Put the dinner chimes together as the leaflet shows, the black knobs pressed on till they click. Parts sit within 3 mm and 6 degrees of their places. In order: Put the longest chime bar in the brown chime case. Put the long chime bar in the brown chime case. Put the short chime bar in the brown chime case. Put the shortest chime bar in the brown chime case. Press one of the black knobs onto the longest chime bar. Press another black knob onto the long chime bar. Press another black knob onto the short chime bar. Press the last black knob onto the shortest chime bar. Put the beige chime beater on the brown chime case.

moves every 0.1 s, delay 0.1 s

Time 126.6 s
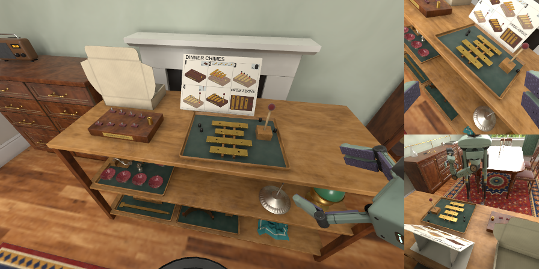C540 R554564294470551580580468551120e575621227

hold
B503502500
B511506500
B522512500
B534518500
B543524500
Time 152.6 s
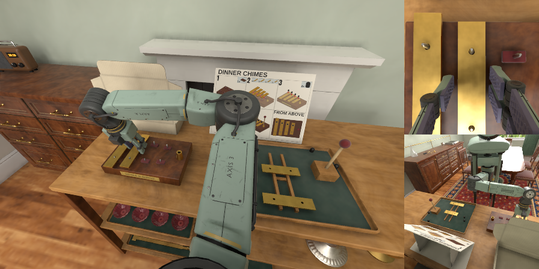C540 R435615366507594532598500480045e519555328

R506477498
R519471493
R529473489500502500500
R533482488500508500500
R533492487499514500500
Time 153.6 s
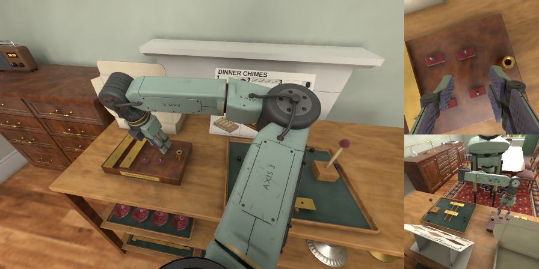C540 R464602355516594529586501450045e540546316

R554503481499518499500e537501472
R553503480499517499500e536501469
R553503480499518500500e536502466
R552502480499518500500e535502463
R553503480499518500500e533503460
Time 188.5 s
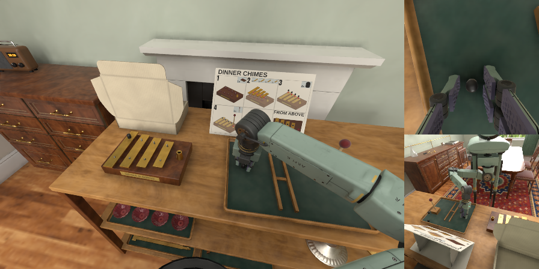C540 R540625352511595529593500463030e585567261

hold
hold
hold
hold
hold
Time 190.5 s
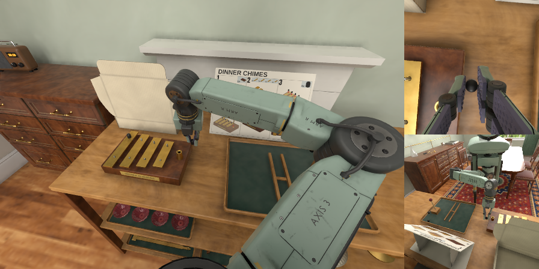C540 R488604365504595530599499490014e563552299

R444493513501491500500
R444494514500491501500
R443495514500490501500
R443496514501488501500
R448501512501490500500
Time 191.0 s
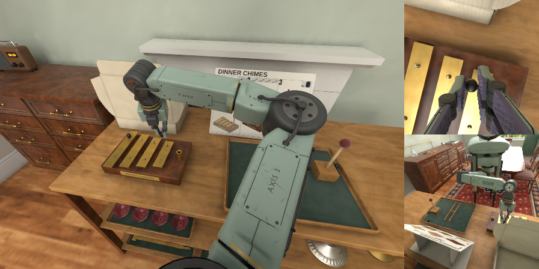C540 R458600372499595530600499506014e541549317

R453507511501493500500
R467514508
R482518505
R493513503500500501500
R499506501
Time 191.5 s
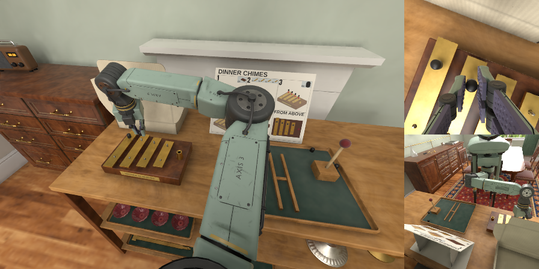C540 R438605377496595530599499517014e524552326

hold
hold
R500500500
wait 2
R500502500
R500503500501500501500
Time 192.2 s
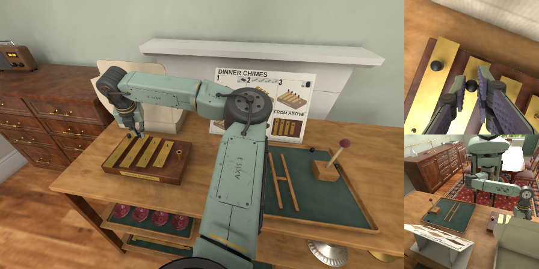C540 R437607377495595530599500517014e524553326

R500505500
R501507500
R500509500
R500509500
R500510500
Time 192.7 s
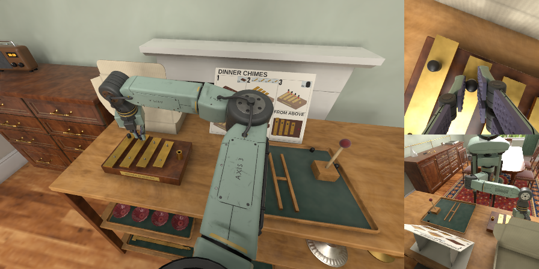C540 R437610377495595531599500517015e525554326

R500512500
R500511500
R500513500
R500509501
R500505501
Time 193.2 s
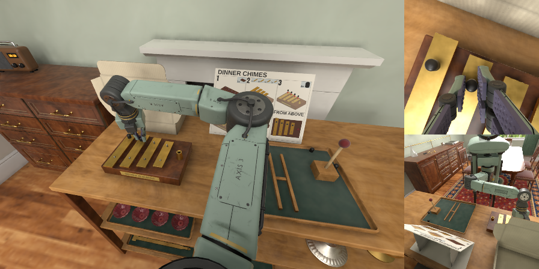C540 R437612378494594532599500517015e525555327

R500501501
R500498501
R500497501
hold
hold
R500500500500500500500
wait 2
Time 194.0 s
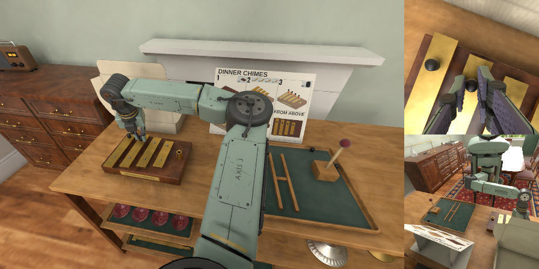C540 R437611377495595531599500517014e525555326

hold
R500500500500500500513
hold
hold
hold
R500495500
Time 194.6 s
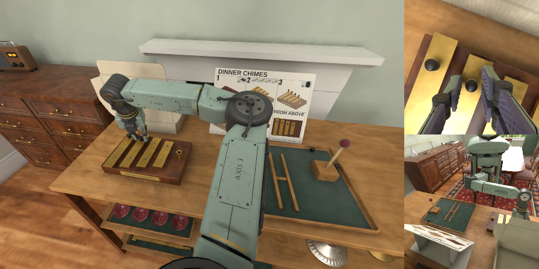C540 R437611377495595531599500517028e525555326

R500483500
R506473500
R522469500
R539474500500502500503
R552484499499506500503
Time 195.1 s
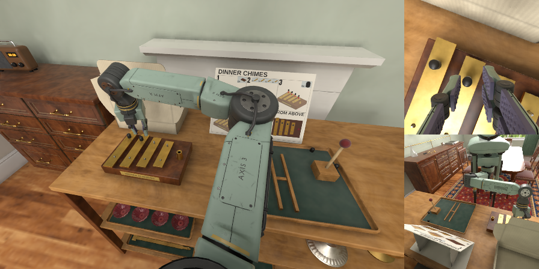C540 R441602377495595531599500517028e528551324

R555495498498508500500
R558501498498509500500
R557504498498508500500
R557505498498507500500
R559505498498507500500
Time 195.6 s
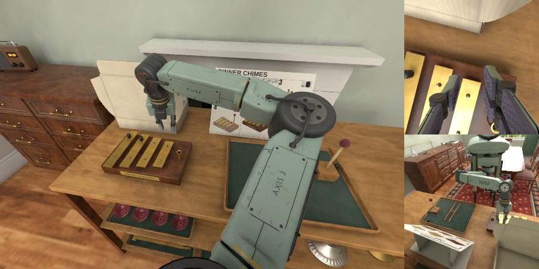C540 R469598376498596529600501504031e548549312

R557504498498506500500
R557504498498506500500e530510473
R557504499498507500500
R558505499498507500500
R559504499499507499500
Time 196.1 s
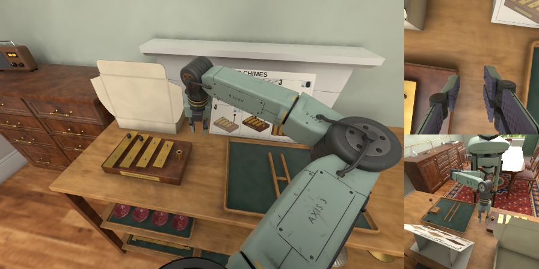C540 R500601375500596527600502492031e565554297

R559504498499507499500
R556504498499507500500
R557504498498507500500
R558504498498506500500
R557504498499506500500
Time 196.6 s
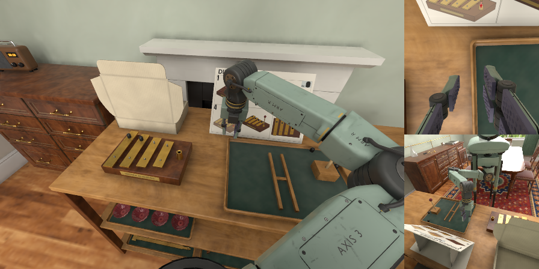C540 R530603374503597524598502480031e575557283

R558504499499507500500
R558504499499507500500
R558505498498507499500
R558504498498507499500
R558504498499507500500
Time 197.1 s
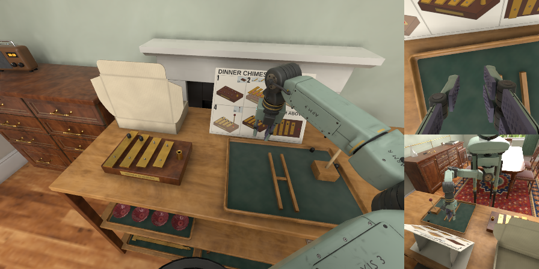C540 R561605372505598521595502468031e580560273

R558504498499507500500
R559504498499507499500
R557504499499507499500
R556506498498510500500
R555509498498510500500
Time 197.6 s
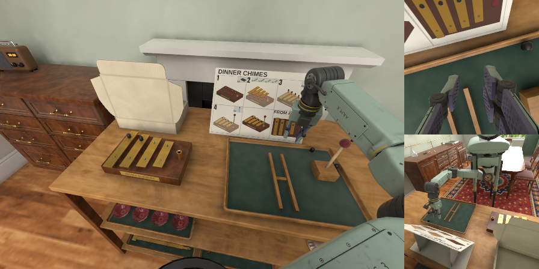C540 R591607371507598518590501457031e581562271

R550513499499506499500
R542517500
R528520501
R514519501
R504512501
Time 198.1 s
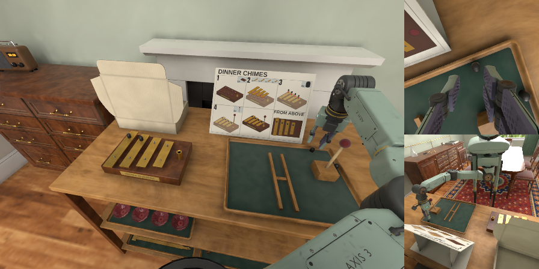C540 R615615370508599515586501448031e580566277

hold
hold
hold
R500500500
R500501500500499500500
R501504501500496500500
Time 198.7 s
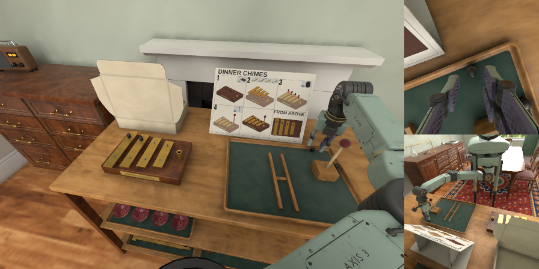C540 R616618370509598515586500448031e580567276

R501509502500493500500
R501514502500493500500
R501515501500495500500
R501513501
R500509500
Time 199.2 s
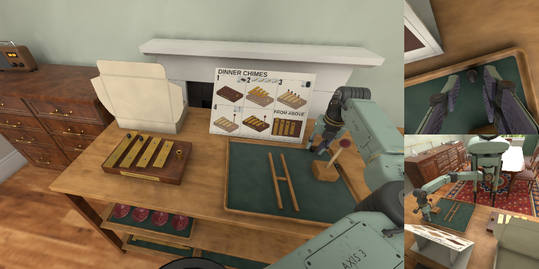C540 R616623371508598516590500457031e581570277

R500505500
hold
hold
R500500500500500500476
hold
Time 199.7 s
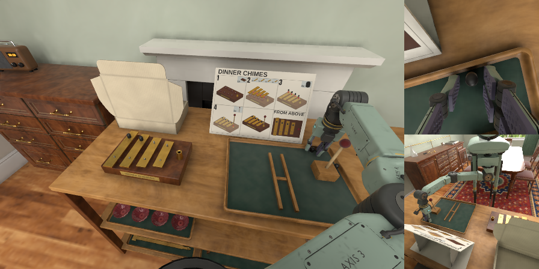C540 R617625371508598516590500457031e581571277

hold
hold
hold
hold
hold
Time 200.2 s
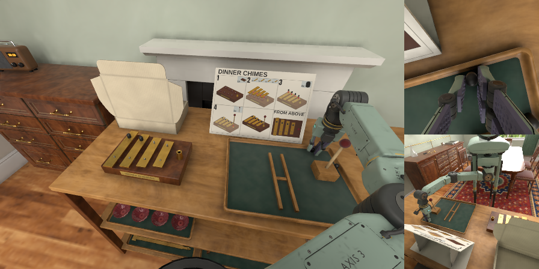C540 R617625371508598516590500457015e581572277

hold
hold
hold
R500488500
R497476500
R485466500e499487496
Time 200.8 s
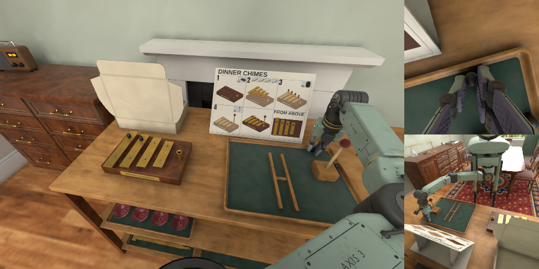C540 R617624371508598516590500457014e581571277

R470466500
R456472500500497500500
R448483499500494501500
R443490499500493501500
R443494499499493501500
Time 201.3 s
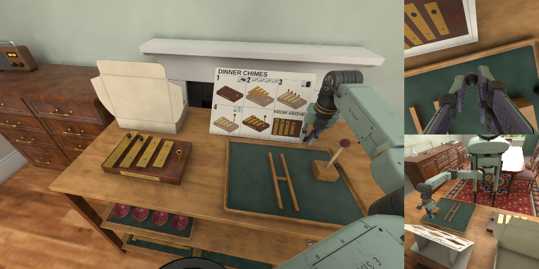C540 R600609371508598517592500461014e581564273

R441496500499494501500
R441496500500494501500
R441496500500494501500
R443496500499495501500
R441496500499495501500
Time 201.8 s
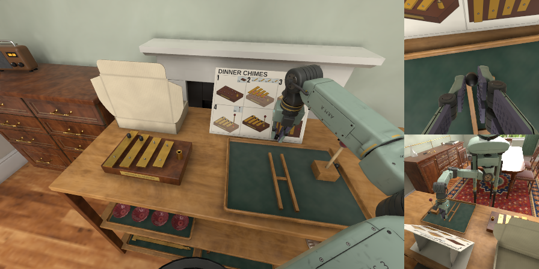C540 R570606371506598518596500471014e581561272

R443496499500495500500
R441496499500494500500
R442496500500494501500
R442496500500494501500
R443495500500495501500
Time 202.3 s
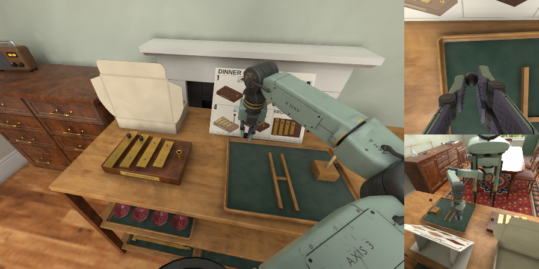C540 R539604371504598518598500481014e577557280

R443495500500495500500e484496527
R442496500500494500500
R443496499500494501500
R442495499500495501500
R443495500500495500500
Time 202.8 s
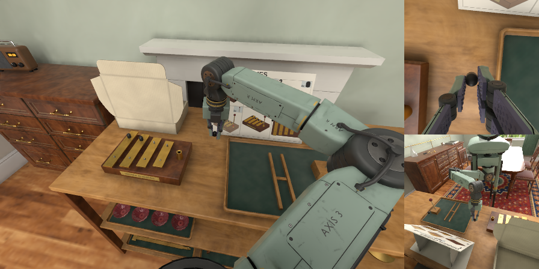C540 R509602371502598518600500490014e568554294

R443496500500494500500
R442496500500494501500
R443496499500495501500
R443497499500493500500
R442499500500491500500
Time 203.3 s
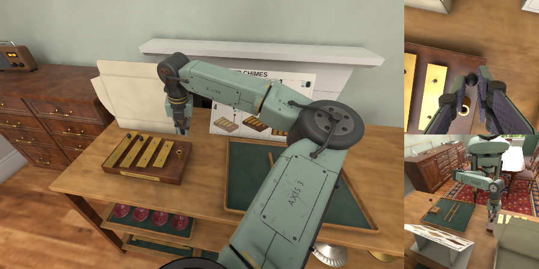C540 R479599371500598517600500500014e553550309

R446503500
R451509500501497501500
R466515500
R480518500
R492513500
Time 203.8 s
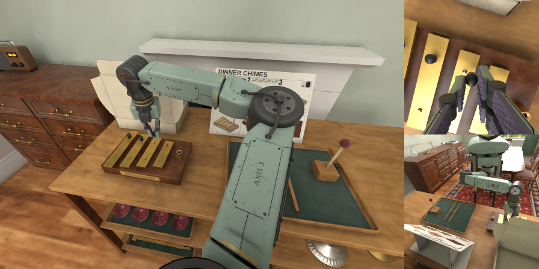C540 R453603371499598518600499509014e535549320

R498506500
hold
hold
hold
R500504500499500500500
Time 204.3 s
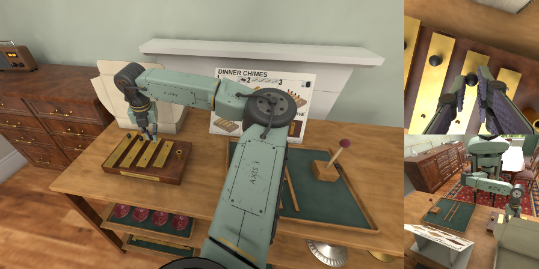C540 R451606371498598518600500509014e534551321

R501507499
R501509500
R500508500
R500508500
R500509500500500499500
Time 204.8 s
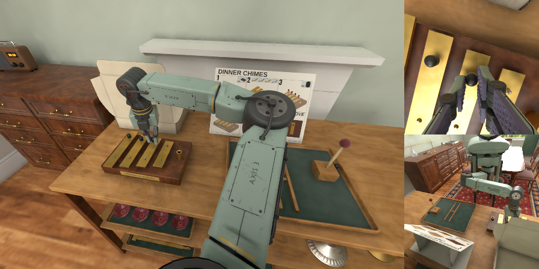C540 R451610371498599517600500509014e534552322

R500510500
R500511500
R500512500
R500514500
R500510500
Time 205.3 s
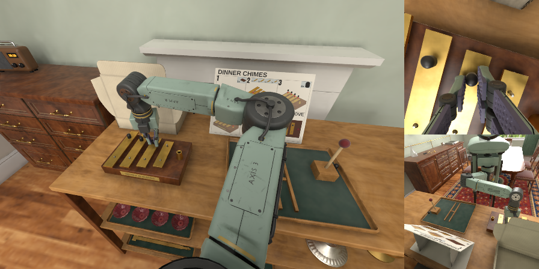C540 R451612371499598519600500509014e534554323

R500505500
R500500500
R500497500e500503501
hold
hold
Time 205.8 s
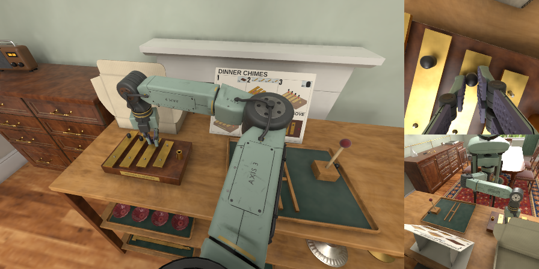C540 R451612371499599517600499509014e534554322

R500499500
hold
hold
hold
R500500500
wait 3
R500500500500500500513
hold
hold
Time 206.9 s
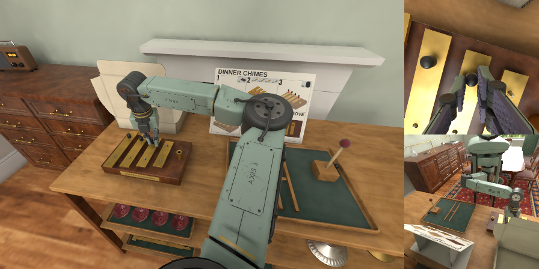C540 R451612371499599517600499509015e534554323

hold
hold
R500492500
R500479499
R512472500
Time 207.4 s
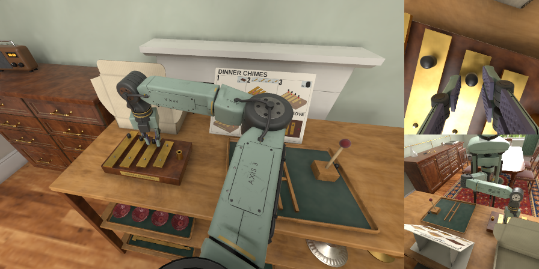C540 R451611371499599517600499509027e534554322

R531474502
R547482503499504501500
R554491503498510501500
R556498503498513501500
R557502503498512500500
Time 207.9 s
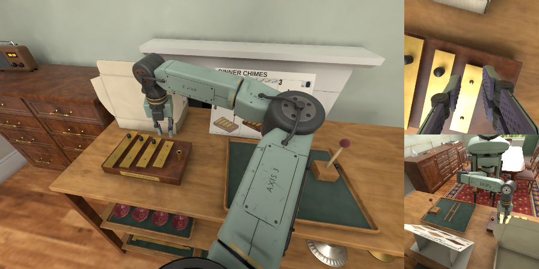C540 R468600372499599516600501502027e545550315

R557503503498510500500
R557503503498509500500
R558502503498509500497
R558502503498510500500e524508477
R558502503498510500500
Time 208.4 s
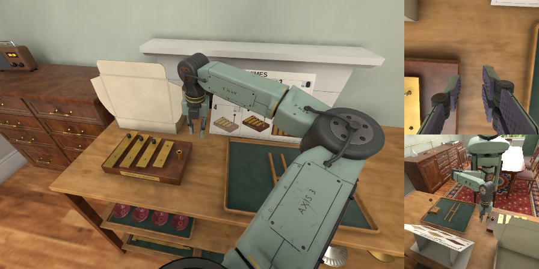C540 R498601373501599513599501483027e561551301

R558503503499509500500
R558502503499509500500
R558502503499509500500
R557502503498509500500
R558503503498510500500
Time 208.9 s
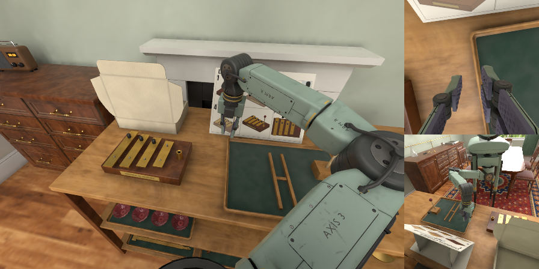C540 R528602374502599510594502467024e571555290

R557503503499510500500
R558503503499509500500
R556502503499509500500
R558502503499509500500
R557502503499509500500
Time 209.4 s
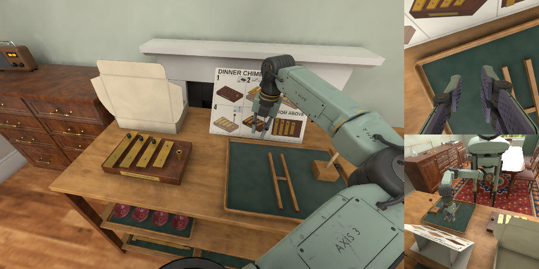C540 R559604376502600507587502451024e575557284

R557502503498509500500
R557502503498510499500
R557502502499511499500
R558502500499512500500
R558503496498514500500
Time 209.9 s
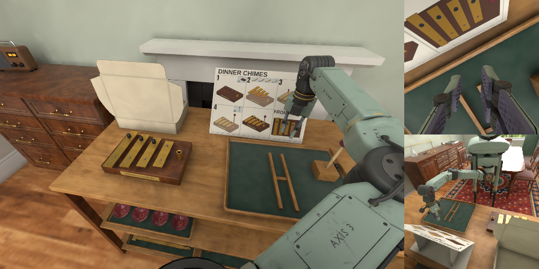C540 R589605377502600504577501437024e574559286

R554503490498512500500
R553502483499509499500
R549501473500507499500
R542502463500508500500
R533507459499508500500
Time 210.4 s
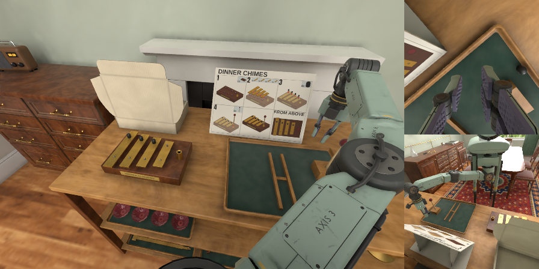C540 R617606369501600501564500423024e571560292

R527514458499509500500
R518520469499506501500
R510523482
R503519494500500500500
R501511498
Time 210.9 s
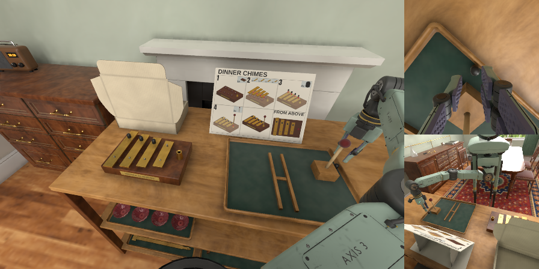C540 R629614352500600500555500416024e579564278

hold
hold
R500505499500496500500
R500510499500492501500
R499514499500493501500
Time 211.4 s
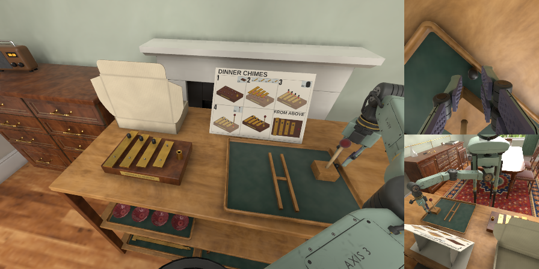C540 R629617351500600500556500417024e580565276

R497514502
R495509505
R493503509
R491500512
R491501512
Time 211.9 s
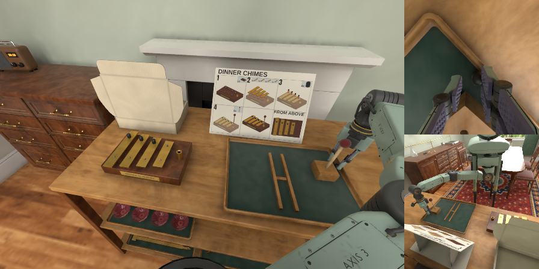C540 R627622353500600500561500421024e581568276

R491501512
R491500511
R492500510
R494500509
R500503504
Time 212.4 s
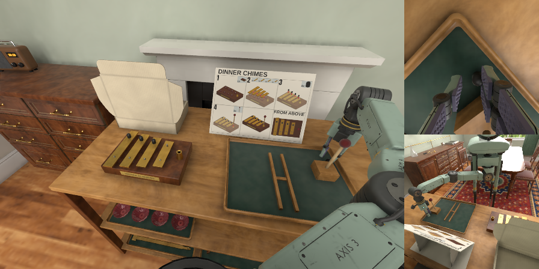C540 R623622359500600500561500421024e579568281

R505505500
hold
hold
R500500500
hold
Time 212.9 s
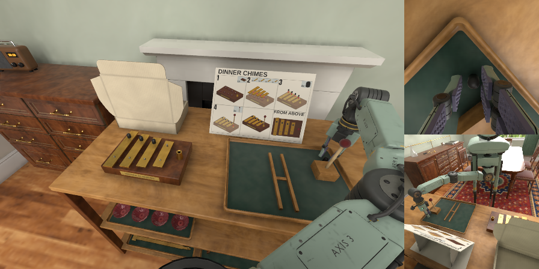C540 R624623360499600500561500421024e578569282

hold
R502502499
R503504499501500499482
R502504500
hold
hold
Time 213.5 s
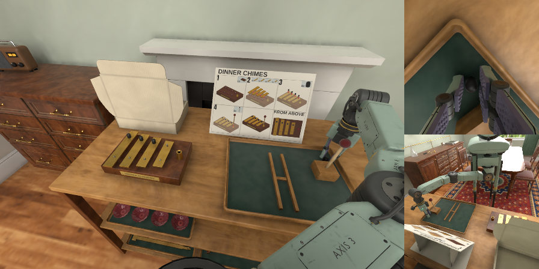C540 R624625359500600501561500421016e579569281

hold
hold
hold
hold
R501489500
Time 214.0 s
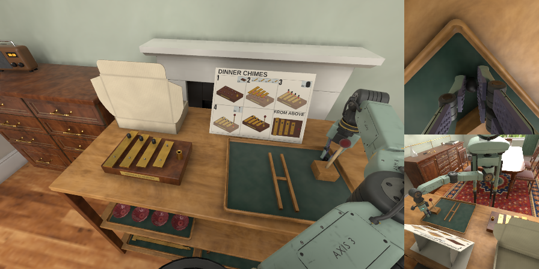C540 R624625359500600501561500421014e579569281

R501477501500499500500
R500462508500498500500
R497457517499496500500
R484459523499495500500
R469469523500494499500
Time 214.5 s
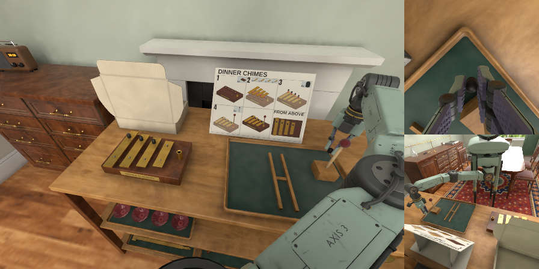C540 R625611363500600501564501423014e574563289

R456479516500491499500
R449488508500489500500
R445494503500489501500
R442496501500489502500
R443498499500490502500e507500487
